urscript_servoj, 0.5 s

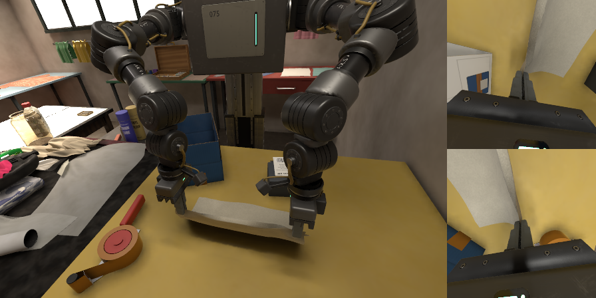R joints 87 3 -122 67 -58 6 -107, 598 -93 916, 7 0 -100, 99 -9 7, 2. L joints 87 17 -120 68 -57 5 49, 625 214 918, 8 -1 -100, -99 9 -8, 2. Torso joints 860. Base. Camera 957 141 1366, -81 -22 -54, -20 98 -8
servoj([1.5261, 0.0523, -2.1252, 1.1699, -1.0124, 0.1021, -1.8753]) # right
rq_move(251) # right
servoj([1.5212, 0.2956, -2.0939, 1.1782, -1.0008, 0.0948, 0.8539]) # left
rq_move(250) # left
set_torso([0.860])
set_base([0.000, 0.000, 0.0000])

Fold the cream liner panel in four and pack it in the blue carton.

servoj([1.4728, 0.0354, -2.1456, 1.1194, -0.9843, 0.0976, -1.8948]) # right
rq_move(252) # right
servoj([1.4678, 0.2756, -2.1081, 1.1269, -0.9683, 0.0938, 0.8363]) # left
rq_move(251) # left
set_torso([0.862])
set_base([0.000, 0.000, 0.0003])
